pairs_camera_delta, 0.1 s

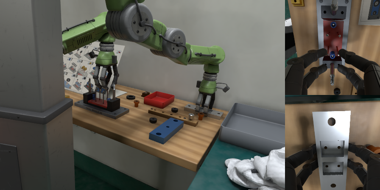R 288 72 1022, -7 95 31, -52 23 -82, 51, tips 18 -33 146, 18 34 147, -18 34 147, -18 -34 146. L -157 -41 946, -7 95 32, 52 -24 82, 21, tips 18 19 146, 18 -19 147, -18 -18 147, -18 19 146. Base. Camera 388, 7 -95 -32

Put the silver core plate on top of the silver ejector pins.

R: position x=+0 y=+1 z=+0 rotation rx=-0.1 ry=+0.0 rz=+0.0 grip=-15 thumb thumb_x=+0 thumb_y=+37 thumb_z=-15 index index_x=+0 index_y=-50 index_z=-25 middle middle_x=+0 middle_y=-50 middle_z=-25 ring ring_x=+0 ring_y=+47 ring_z=-22 | L: position x=-3 y=-11 z=-1 grip=+1 thumb thumb_x=+0 thumb_y=+0 thumb_z=+0 index index_x=+0 index_y=-1 index_z=+0 middle middle_x=+0 middle_y=-1 middle_z=+0 ring ring_x=+0 ring_y=+0 ring_z=+0 | base forward=+0 left=+0 turn_left=+0.0
